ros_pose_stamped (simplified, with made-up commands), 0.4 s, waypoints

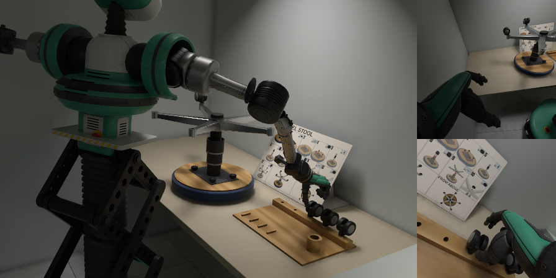R 431 -590 104, 20 -11 -97, 84 -49 23, 64, tips 15 7 124, 24 86 125, 6 86 126, -10 40 66, -22 39 59. L 372 521 375, -15 -46 -88, -95 30 1, 93, tips 15 7 124, 24 -101 125, 6 -101 125, -10 -40 66, -21 -39 59. Base. Camera -1068 -913 761, 85 44 -29, 47 -88 5
right_pose: {position: {x: 0.4312, y: -0.5899, z: 0.1037}, orientation: {x: 0.862, y: 0.494, z: 0.061, w: 0.096}}
right_gripper: {position: 0.0644}
right_thumb: {thumb_x: 0.0146, thumb_y: 0.0067, thumb_z: 0.1242}
right_index: {index_x: 0.0236, index_y: 0.0864, index_z: 0.1255}
right_middle: {middle_x: 0.0063, middle_y: 0.0859, middle_z: 0.1256}
right_ring: {ring_x: -0.0101, ring_y: 0.0400, ring_z: 0.0658}
right_little: {little_x: -0.0217, little_y: 0.0386, little_z: 0.0592}
left_pose: {position: {x: 0.3717, y: 0.5208, z: 0.3749}, orientation: {x: 0.575, y: -0.780, z: 0.143, w: 0.202}}
left_gripper: {position: 0.0930}
left_thumb: {thumb_x: 0.0150, thumb_y: 0.0072, thumb_z: 0.1242}
left_index: {index_x: 0.0236, index_y: -0.1007, index_z: 0.1254}
left_middle: {middle_x: 0.0064, middle_y: -0.1010, middle_z: 0.1255}
left_ring: {ring_x: -0.0097, ring_y: -0.0404, ring_z: 0.0657}
left_little: {little_x: -0.0215, little_y: -0.0389, little_z: 0.0594}
base: {forward: 0.0000, left: 0.0000, turn_left: 0.000}

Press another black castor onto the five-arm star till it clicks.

right_pose: {position: {x: 0.4325, y: -0.5909, z: 0.0718}, orientation: {x: 0.859, y: 0.498, z: 0.062, w: 0.100}}
right_gripper: {position: 0.0649}
right_thumb: {thumb_x: 0.0147, thumb_y: 0.0068, thumb_z: 0.1243}
right_index: {index_x: 0.0236, index_y: 0.0866, index_z: 0.1259}
right_middle: {middle_x: 0.0063, middle_y: 0.0861, middle_z: 0.1257}
right_ring: {ring_x: -0.0102, ring_y: 0.0400, ring_z: 0.0658}
right_little: {little_x: -0.0214, little_y: 0.0386, little_z: 0.0593}
left_pose: {position: {x: 0.3719, y: 0.5210, z: 0.3747}, orientation: {x: 0.575, y: -0.780, z: 0.143, w: 0.203}}
left_gripper: {position: 0.0931}
left_thumb: {thumb_x: 0.0152, thumb_y: 0.0076, thumb_z: 0.1245}
left_index: {index_x: 0.0236, index_y: -0.1009, index_z: 0.1248}
left_middle: {middle_x: 0.0067, middle_y: -0.1017, middle_z: 0.1249}
left_ring: {ring_x: -0.0097, ring_y: -0.0404, ring_z: 0.0653}
left_little: {little_x: -0.0213, little_y: -0.0389, little_z: 0.0594}
base: {forward: 0.0001, left: 0.0001, turn_left: 0.000}
